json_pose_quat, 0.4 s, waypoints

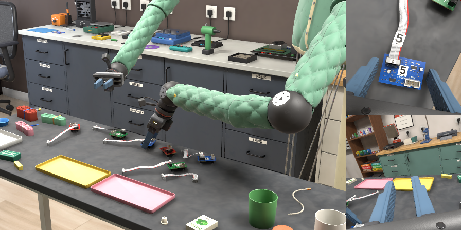R 915 -115 989, 35 94 2, 94 -35 -1, 25. L 755 51 820, 39 -20 -90, -46 -89 -1, 72. Camera 942 1724 1521, -15 -93 -34, -99 16 0
{"right": {"position": [0.915, -0.115, 0.989], "rotation": [0.412, -0.577, -0.395, -0.584], "gripper": 0.025}, "left": {"position": [0.755, 0.051, 0.820], "rotation": [0.050, 0.947, -0.233, 0.216], "gripper": 0.072}}

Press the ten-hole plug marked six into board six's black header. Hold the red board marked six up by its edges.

{"right": {"position": [0.855, -0.049, 0.951], "rotation": [0.397, -0.584, -0.505, -0.497], "gripper": 0.056}, "left": {"position": [0.718, 0.091, 0.866], "rotation": [0.002, 0.932, -0.313, 0.184], "gripper": 0.032}}
